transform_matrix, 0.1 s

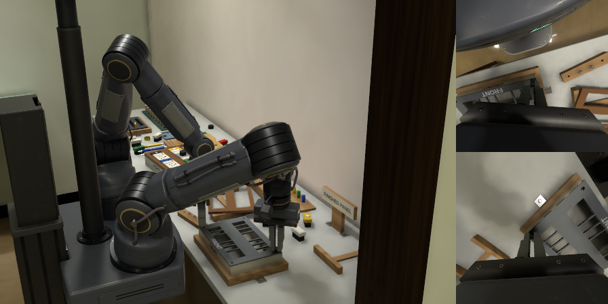R 403 -185 828, 0 0 -100, -76 65 0, 7. L 274 18 835, 0 0 -100, 35 94 0, 7. Base. Camera -200 -1285 1576, 37 86 -36, 92 -40 -2
right matrix: -0.652 -0.759 0.004 0.403 -0.759 0.652 0.003 -0.185 -0.005 -0.001 -1.000 0.828; gripper: 0.007
left matrix: -0.936 0.352 -0.002 0.274 0.352 0.936 0.003 0.018 0.003 0.002 -1.000 0.835; gripper: 0.007
base: 0.000 0.000 0.000

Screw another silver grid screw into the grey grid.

right matrix: -0.652 -0.759 0.004 0.403 -0.759 0.652 0.003 -0.185 -0.005 -0.002 -1.000 0.829; gripper: 0.000
left matrix: -0.936 0.352 -0.002 0.274 0.352 0.936 0.004 0.018 0.003 0.003 -1.000 0.841; gripper: 0.000
